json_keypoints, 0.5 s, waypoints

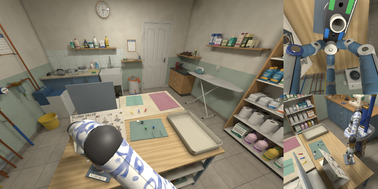R 427 367 979, 0 0 -100, -71 70 0, 25, tips 0 -20 147, 18 10 146, -18 10 147. Base. Camera 28 128 1624, 83 -22 -51, -25 -97 0
{"arm": {"points": [426.8, 366.9, 1098.9, 442.8, 350.9, 978.9, 410.3, 382.7, 978.9], "thumb": [0.0, -20.4, 146.6], "index": [18.1, 10.3, 145.8], "middle": [-18.1, 10.4, 146.7]}, "base": [0.0, 0.0, 0.000]}

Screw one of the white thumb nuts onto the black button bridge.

{"arm": {"points": [426.4, 368.0, 1097.4, 434.2, 357.6, 977.4, 417.9, 378.0, 977.4], "thumb": [0.0, -13.1, 143.6], "index": [8.4, 5.2, 142.0], "middle": [-6.3, 3.2, 141.9]}, "base": [0.0, 0.1, 0.000]}
